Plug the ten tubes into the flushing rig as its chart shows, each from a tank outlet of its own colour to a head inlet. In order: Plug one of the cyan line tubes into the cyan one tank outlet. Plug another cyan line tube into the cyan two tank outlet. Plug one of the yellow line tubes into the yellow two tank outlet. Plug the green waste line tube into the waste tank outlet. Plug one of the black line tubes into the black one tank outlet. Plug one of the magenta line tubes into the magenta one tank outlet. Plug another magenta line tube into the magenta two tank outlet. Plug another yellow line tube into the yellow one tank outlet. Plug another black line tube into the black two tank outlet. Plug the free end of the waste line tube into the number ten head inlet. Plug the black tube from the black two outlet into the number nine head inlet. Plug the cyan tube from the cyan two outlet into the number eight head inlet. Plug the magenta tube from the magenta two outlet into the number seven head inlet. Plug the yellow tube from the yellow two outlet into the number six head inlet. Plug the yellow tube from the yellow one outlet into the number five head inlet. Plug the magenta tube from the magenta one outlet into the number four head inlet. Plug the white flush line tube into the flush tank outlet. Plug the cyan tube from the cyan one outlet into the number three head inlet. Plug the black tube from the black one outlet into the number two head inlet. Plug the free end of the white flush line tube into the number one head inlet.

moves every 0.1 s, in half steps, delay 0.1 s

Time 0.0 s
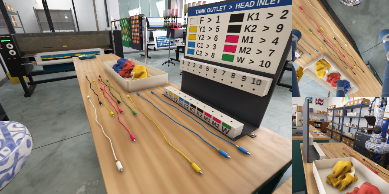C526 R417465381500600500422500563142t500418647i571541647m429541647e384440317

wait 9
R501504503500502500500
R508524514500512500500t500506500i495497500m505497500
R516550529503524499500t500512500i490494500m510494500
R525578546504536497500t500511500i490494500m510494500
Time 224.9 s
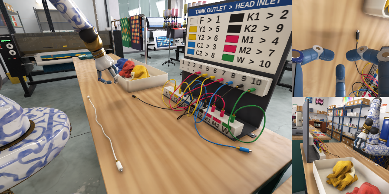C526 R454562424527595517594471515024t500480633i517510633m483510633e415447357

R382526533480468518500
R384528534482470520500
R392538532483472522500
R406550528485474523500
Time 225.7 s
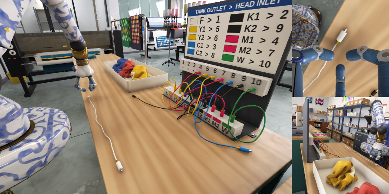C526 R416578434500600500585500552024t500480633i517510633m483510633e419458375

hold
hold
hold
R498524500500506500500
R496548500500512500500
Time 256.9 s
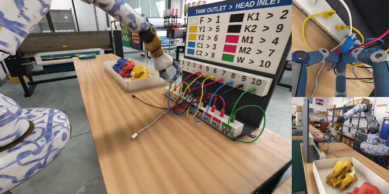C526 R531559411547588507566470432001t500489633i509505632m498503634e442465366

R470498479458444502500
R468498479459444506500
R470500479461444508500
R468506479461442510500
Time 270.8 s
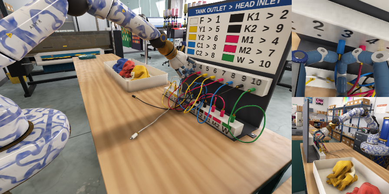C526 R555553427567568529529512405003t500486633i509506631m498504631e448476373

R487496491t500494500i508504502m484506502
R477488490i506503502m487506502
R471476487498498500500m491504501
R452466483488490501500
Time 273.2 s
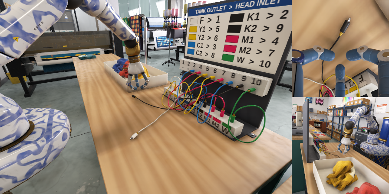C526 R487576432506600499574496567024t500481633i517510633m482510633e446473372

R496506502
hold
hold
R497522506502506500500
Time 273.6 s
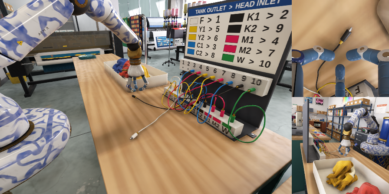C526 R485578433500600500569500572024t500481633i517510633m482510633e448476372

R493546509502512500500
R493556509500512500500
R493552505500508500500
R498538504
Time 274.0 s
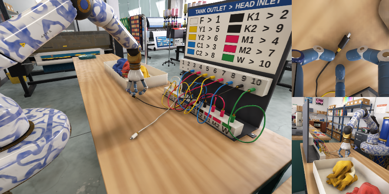C526 R484586435500600500574500567024t500481633i517510633m482510633e449480375

R500526500
hold
hold
Rt500499500
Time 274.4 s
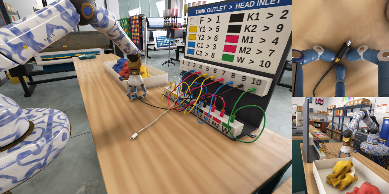C526 R484592435500600500575500566023t500481632i517510632m483510632e450483377

hold
Rt500501500i498499500m502499500
R500502500t500504500i496498500m504498500
Ri496498500m504498500
Rt500504500i496498500m504498500
Rt500501500i496498500m504498500
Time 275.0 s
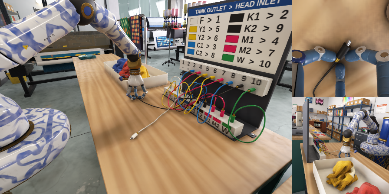C526 R484592435500600500575500566017t500484632i514508632m486508632e450483377

Rt500498500i501500500m504498500
Rm504498500
Rm504498500
Rt500499501m504498501
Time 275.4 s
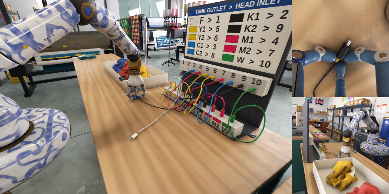C526 R484592435500600500575500566013t500483632i513508632m490506632e450483377

Rm504498501
Rm504498501
Rm504497501
Rm504497500
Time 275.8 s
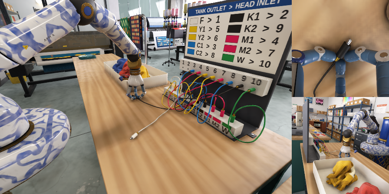C526 R484592435500600500575500566011t500483632i514508632m495503632e450483377

Rt500501500m500499500
Rt500504498i496498498m502498497
Rt500506497i493496496m505497495
Rt500507497i492496495m507495494
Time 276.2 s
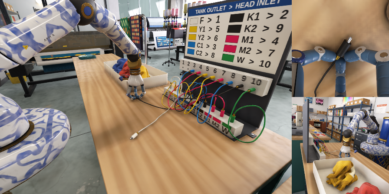C526 R484592435500600500575500566008t500483632i514508632m497502632e450483377

Rt500505498i495497497m506496495
Rt500504499i497499499m504496497
hold
Ri497498499m505496497
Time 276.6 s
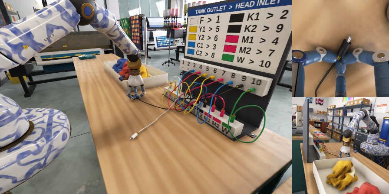C526 R484592435500600500575500566004t500485631i510506630m498502631e450483377

R502496500
R506472499t500504498m506496496
R512442497502506498500e496472479
R515418496505528494500t500505498i496498498e485454474
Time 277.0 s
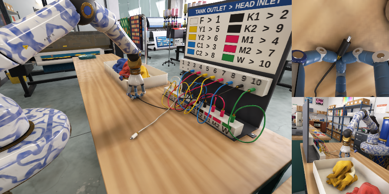C526 R485590435500600500575500566004t500485632i510506631m498502632e450482376

R517410496509550493500
R519414496511564491500m506495495
R525426495511568489500t500506497i495497496m507494494
R539442492513570489500i494496496
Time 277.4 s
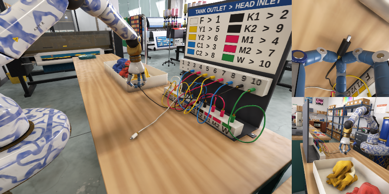C526 R489572434506600505592492539004t500486632i510506631m499503633e445471371

R555458490515570490500t500506496m508494493
R570470489517570490500i494496496
R576476488519570488500
R578478486521568488500
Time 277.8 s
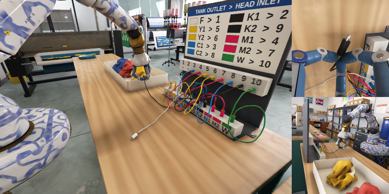C526 R500562433518598510598483487003t500486632i510506631m499502632e441467370

R578478486525568489500
R580478486527566489500
R580478488527566489500
R579482490529566491500
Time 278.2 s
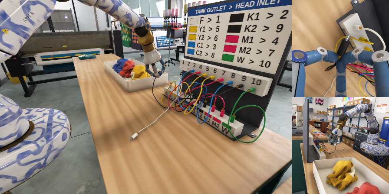C526 R517557430531594514577483438003t500486632i510506631m499502632e441468371

R579488496533564489500
R577504510533562489500
R572518526531554491500
R561524531521534492500
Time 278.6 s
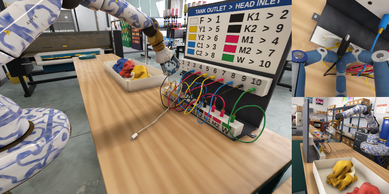C526 R535555429545588517538498408003t500486632i510505631m499502632e444473374

R548520525511514495500m508494493
R527512515
hold
Rt500505497i495497497m507494494
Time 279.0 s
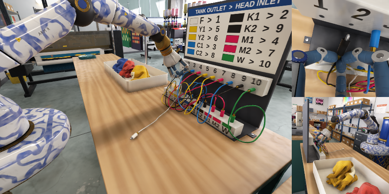C526 R545559435550585517523507403003t500486632i510505631m499502632e449484379

Rt500504498i496498498m506495496
R502500500
R508498501t500505497m506495495
R512498503
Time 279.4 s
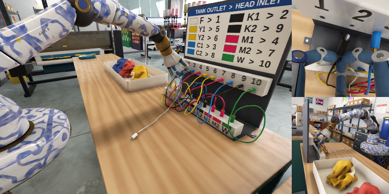C526 R545559435550585518523507403003t500486633i510506632m499502633e449484379

R514500505
R512500505
R512498503
R508498503500500498500
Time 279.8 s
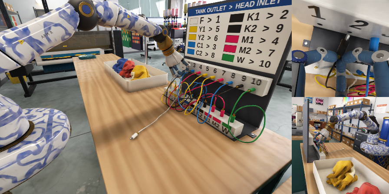C526 R548559436550585518523507403003t500486633i510506632m499502633e451487379

R504494502503500494500
R500490500505498488500i495497497
R500486496510498485500t500506496i494497496m507494493
R501484494510498481500t500507496m508494493
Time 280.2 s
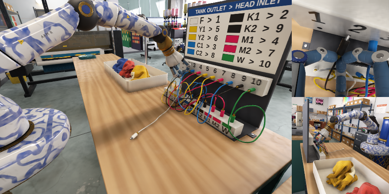C526 R548558436553582519524507403003t500486633i510506632m499502633e450486379

R502482496510498481500i493496495m509493492
R502482496510498481500
R504484496510498483500
R506486499508500485500
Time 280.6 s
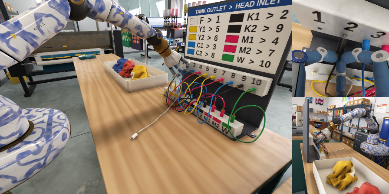C526 R548555435563573526527511404002t500486633i510505631m499502632e444479379

R506492499505500490500
Rm508494494
hold
hold
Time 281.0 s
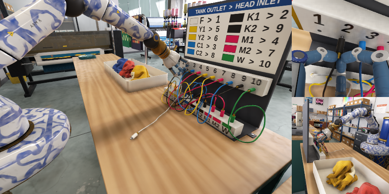C526 R549553435568568529529512405002t500486633i510505631m499502632e442477379

R510496503
R514496505
R515496506
R517498508
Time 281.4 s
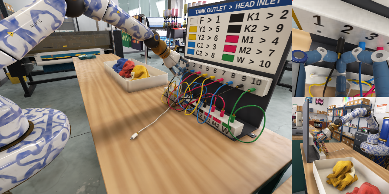C526 R549553435567568529529512405002t500486633i510505631m499502632e443477379

R521498508i493497496
R517500506
R517498506
hold
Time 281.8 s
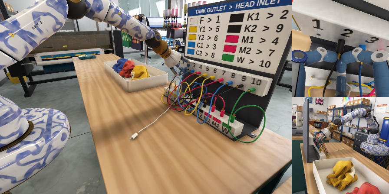C526 R550553436567568529529512405003t500486633i510505631m499503632e444479379

hold
hold
R508498501t500506497i494496496m507493494
R500498498t500501499i499499499m498498498
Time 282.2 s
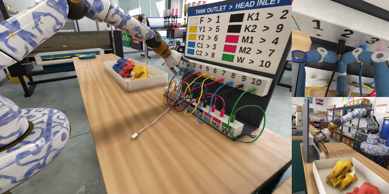C526 R550553436567568529529512405003t500487632i510506631m499503632e444479379

R492496495t500496500i505503500m488504500
R485492492t500494500i507504501m484507500
R473482489t500495500m485507500
R465472484498498500500m491504501
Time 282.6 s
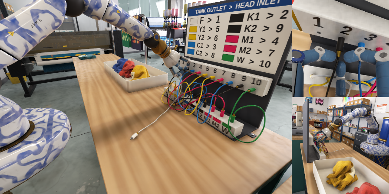C526 R548552435568567529528513405017t500482632i515508632m487508632e442476379

R457468473486488499500m497501501
R447468466470476497500i501501500
R450480463458466496500m501500500
R458496463448458495500t500501500
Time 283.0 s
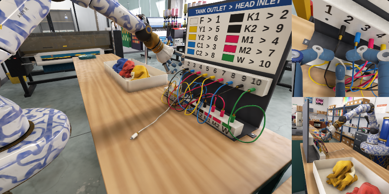C526 R538546429566570528540499408024t500480633i517510632m482510633e435467375

R464504464446454494500e495474469
R463504466446454494500e495476471
R462502464444454494500
R463502466446454494500
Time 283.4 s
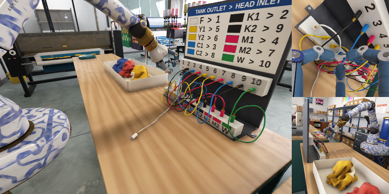C526 R530546421561576521566465434024t500480633i517510632m483510632e432460369

R464504464446454494500
R462504464446454496500
R462504464448452499500
R464506462451450503500
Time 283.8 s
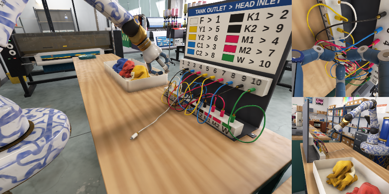C526 R522547414559580511580444479024t500480633i517510632m483510632e428456365

R468512456453448505500
R473516453455448507500
R475520453455448509500
R475522451457446512500
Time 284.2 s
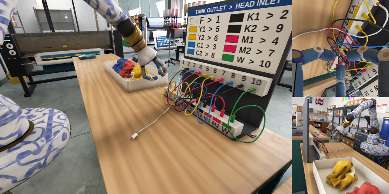C526 R515550404553585505580448529024t500481633i517510632m483510632e428452359

R475524449458444514500
R475522449460444514500
R475522447464442514500
R474524445468440517500
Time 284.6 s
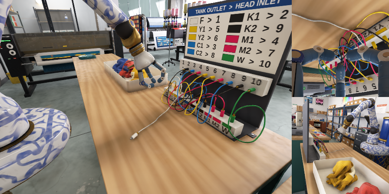C526 R509555393544590499562470573024t500481633i517510632m483510632e430451353

R474526443470438519500
R474524443472438521500
R472524443472438521500
R472526441474438521500
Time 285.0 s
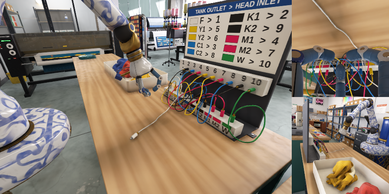C526 R503560381533594497525495597024t500481633i517510632m483510632e432450345

R472528439478438522500
R472528439483436524500
R470530439487434525500
R472532439491434525500
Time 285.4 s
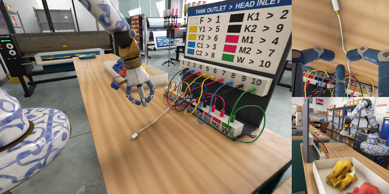C526 R497566368519598495477509597024t500481633i517510632m483510632e435450337

R476540445497436526500e534520441
R481548454501440524500e542528442
R485542466502452518500e537526456
R490530479503468512500
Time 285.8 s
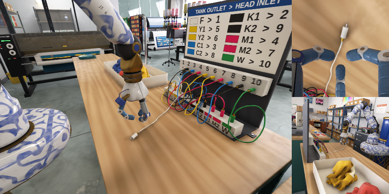C526 R491575357503600499436503577024t500481633i517510632m483510632e442453325

R495514489501484506500
R498504496
hold
R500500500500500500500
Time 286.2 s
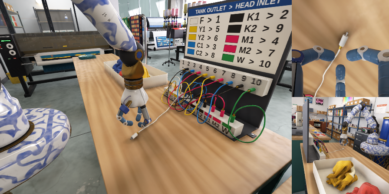C526 R490578355499600500428499569024t500481633i517510632m483510632e445456321

hold
R500504502500498500500
R499522506500490500500
R497544508500482500500
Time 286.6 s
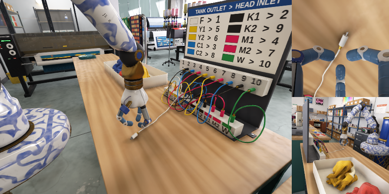C526 R490579355499600500427499568024t500481633i517510632m483510632e446456321

R497554506500484500500
R500552504500490498500
R500538502500494498500
R500524500
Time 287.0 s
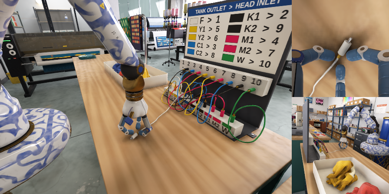C526 R490590357499600500420499561024t500481633i517510632m483510632e452462323

R500512500
hold
Rt500499501i500500501
Rm500500501
R498504500t500502501i498499501m501499501
R498504498t500504501i496498501m503498501
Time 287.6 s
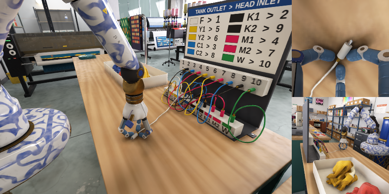C526 R490592356500600500420500560023t500481632i517510632m483510632e454463324

R496504496m504498501
Rt500504500i496498500m504498500
Rt500501500i496497500m504498500
Rt500498500i501500500m504498500
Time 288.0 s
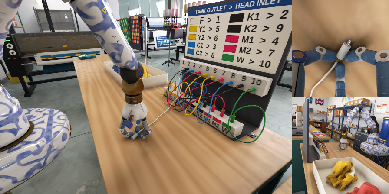C526 R489592356500600500420500560015t500485632i513509632m487508632e454463324

Rm504498501
Rm504498501
Rm503498501
Ri501500501m503498501
